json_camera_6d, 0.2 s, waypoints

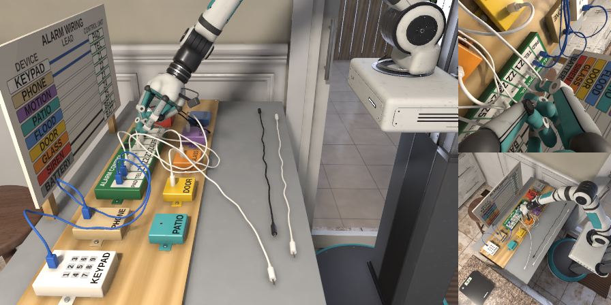R -213 -60 929, -53 85 0, -85 -53 -1, 22, tips 0 32 88, 14 -5 147, -5 -9 126, -9 12 147, 18 5 103. Base. Camera 1377, -1 -87 -49
{"arm": {"position": [-0.213, -0.060, 0.929], "rotation": [0.011, 0.003, -1.000, -0.850, -0.527, -0.011], "gripper": 0.022, "thumb": [0.000, 0.032, 0.088], "index": [0.014, -0.005, 0.147], "middle": [-0.005, -0.009, 0.126], "ring": [-0.009, 0.012, 0.147], "little": [0.018, 0.005, 0.103]}, "base": [0.000, 0.000, 0.000]}

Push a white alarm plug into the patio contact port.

{"arm": {"position": [-0.185, -0.084, 0.879], "rotation": [-0.167, -0.157, -0.973, -0.836, -0.500, 0.225], "gripper": 0.026, "thumb": [0.000, 0.028, 0.100], "index": [0.014, -0.005, 0.147], "middle": [-0.012, -0.017, 0.112], "ring": [-0.008, 0.012, 0.147], "little": [0.020, 0.006, 0.093]}, "base": [0.000, 0.000, 0.000]}
